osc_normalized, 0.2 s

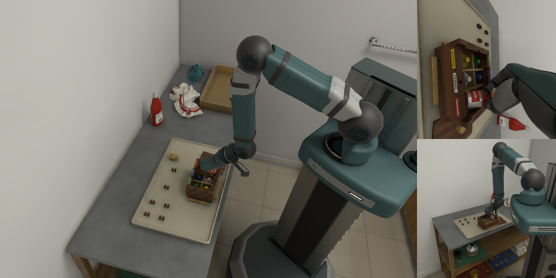R 234 -393 95, -29 -47 -84, 90 -43 -8, 0, tips 3 39 121, 16 54 125, 6 45 63. Base. Camera 810 160 1047, -51 -49 -70, -74 67 6

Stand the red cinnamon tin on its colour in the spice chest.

[-0.005, 0.012, -0.015, 0.010, 0.002, 0.001, 1.00, -0.018, -0.008, 0.000, -0.005, 0.017, 0.008, 0.000, 0.000, 0.000, 0.000, 0.000, 0.000]
